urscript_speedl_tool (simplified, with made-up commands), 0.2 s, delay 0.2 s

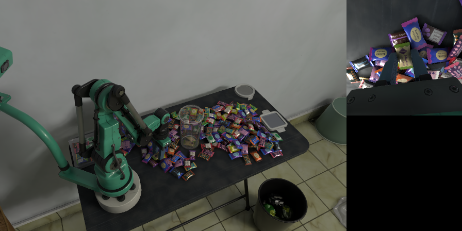R -60 763 546, -11 99 -9, -66 0 75, 23. Camera 795, -1 72 69, 100 1 0

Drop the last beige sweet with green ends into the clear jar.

speedl(in_tool([0.003, -0.003, -0.096, 0.00, 0.00, 0.00]), a=5)
rq_move(200)
